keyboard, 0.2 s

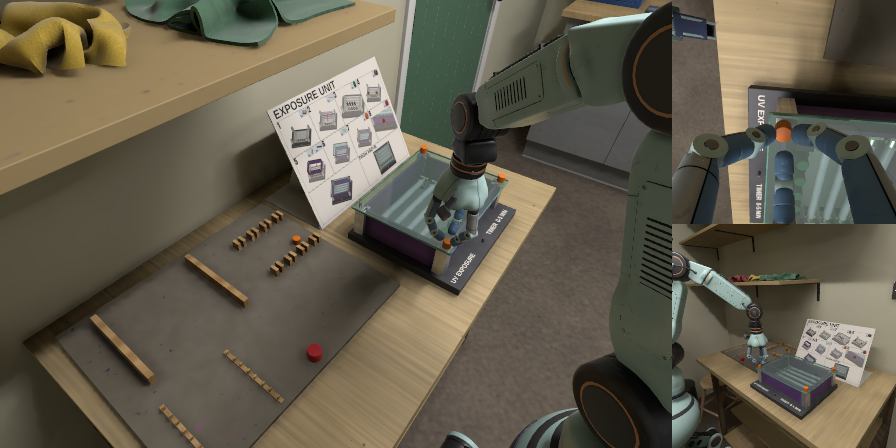R 230 559 610, 0 100 0, -46 0 89, 18, tips 0 -17 147, 14 8 147, -16 9 147. Base. Camera 690, 1 66 75, 100 -2 0

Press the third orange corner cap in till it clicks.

> x9 thumb 0 3 0 index -3 -2 0 middle 2 -1 0
